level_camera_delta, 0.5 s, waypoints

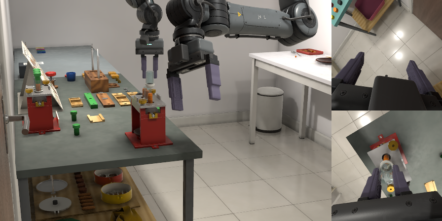R -57 342 1691, -1 100 0, -100 -1 -1, 27. L 62 264 1029, 9 88 -46, -72 38 58, 94. Base. Camera 593, 0 27 96, 100 0 0

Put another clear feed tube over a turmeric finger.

R501512501500499499495 L499501501500500500500 B500500500
